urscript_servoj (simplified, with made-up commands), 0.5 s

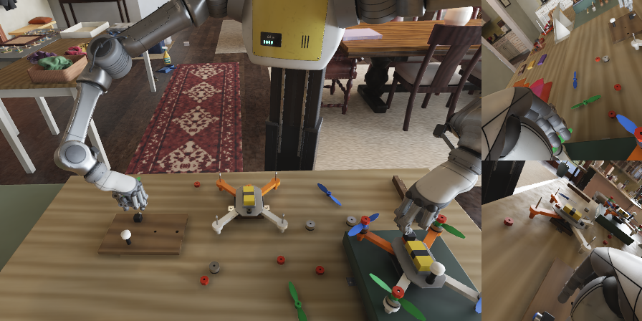R joints 48 54 -82 55 -48 66 58, 564 -338 894, 0 0 -100, -34 94 0, 19, tips 14 26 135, 16 75 135, 7 47 81, -11 43 71. L joints 61 94 -106 123 38 -9 38, 495 395 1040, 1 0 -100, -77 64 0, 31, tips 15 -27 134, 25 -74 135, 7 -74 135, -11 -44 71. Torso joints 915. Base. Camera 1029 221 1532, -74 -31 -59, -37 93 -3
right: servoj([0.8397, 0.9479, -1.4294, 0.9547, -0.8350, 1.1599, 1.0082])
right: rq_move(208)
right: set_thumb([0.014, 0.026, 0.135])
right: set_index([0.016, 0.075, 0.135])
right: set_middle([0.007, 0.047, 0.081])
right: set_ring([-0.011, 0.043, 0.071])
left: servoj([1.0676, 1.6433, -1.8476, 2.1390, 0.6580, -0.1586, 0.6691])
left: rq_move(180)
left: set_thumb([0.015, -0.027, 0.134])
left: set_index([0.025, -0.074, 0.135])
left: set_middle([0.007, -0.074, 0.135])
left: set_ring([-0.011, -0.044, 0.071])
set_torso([0.915])
set_base([0.000, 0.000, 0.0000])

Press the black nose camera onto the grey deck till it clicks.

right: servoj([0.8044, 0.8613, -1.4315, 0.8172, -0.8158, 1.1581, 0.9434])
right: rq_move(207)
right: set_thumb([0.015, 0.026, 0.135])
right: set_index([0.016, 0.076, 0.135])
left: servoj([1.0668, 1.6435, -1.8469, 2.1391, 0.6572, -0.1586, 0.6695])
left: set_thumb([0.014, -0.027, 0.134])
left: set_index([0.025, -0.073, 0.135])
left: set_middle([0.007, -0.075, 0.135])
left: set_ring([-0.011, -0.044, 0.070])
set_base([0.000, 0.000, 0.0003])
